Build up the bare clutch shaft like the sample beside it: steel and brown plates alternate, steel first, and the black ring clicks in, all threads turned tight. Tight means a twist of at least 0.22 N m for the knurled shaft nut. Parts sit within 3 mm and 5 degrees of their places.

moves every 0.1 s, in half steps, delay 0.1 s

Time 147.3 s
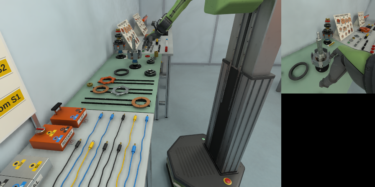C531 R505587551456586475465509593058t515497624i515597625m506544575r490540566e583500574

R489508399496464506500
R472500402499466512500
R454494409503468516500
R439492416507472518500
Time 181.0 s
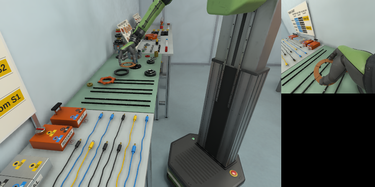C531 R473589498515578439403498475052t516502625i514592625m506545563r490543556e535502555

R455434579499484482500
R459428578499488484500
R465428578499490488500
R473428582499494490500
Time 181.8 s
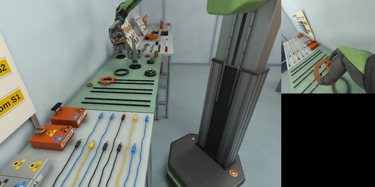C531 R460562533536572441409514461052t516502625i514592625m506545563r490543556e520486550

R538466601494510506500
R552478600491512507500
R564492592491514509500
R573504585491514511500
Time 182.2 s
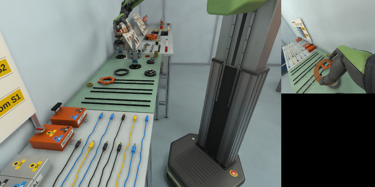C531 R466554554529571436406509467052t516502625i514592625m506545563r490543556e524491552

R572510569493514510500
R559510548496510506500
R538508527498506504500
hold
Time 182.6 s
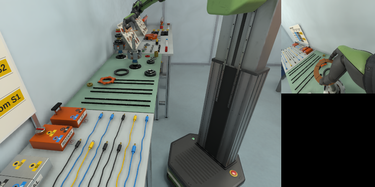C531 R479555568518569430403501476052t516502625i514592625m506545563r490543556e532500554

hold
R500498498
hold
R502510498
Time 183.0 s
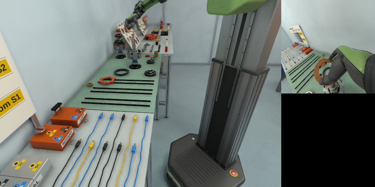C531 R481555569516569430403500477052t516502625i514592625m506545563r490543556e533501554

R504530494502502500500
R504556494506506500500
R504578496510510503500
R504588496514514503500
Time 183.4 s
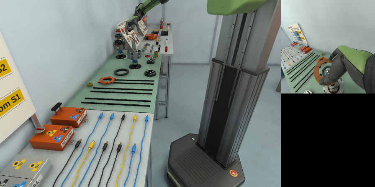C531 R482560569516570430402500478052t516502625i514592625m506545563r490543556e535503555

R504592498516516503500
R502586498518516503500
R502576496518512503500
R500558496516508501500
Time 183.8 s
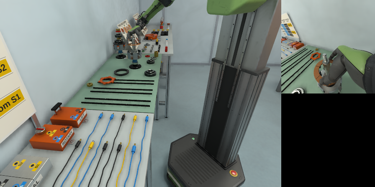C531 R482580568507577437401500489052t516502625i514592625m506545563r490543556e540507555

R500540498512506501500
R500528500510504501500
R500520500508502503500
R500512500506500502500t501540495i504459495m500499501r500500501
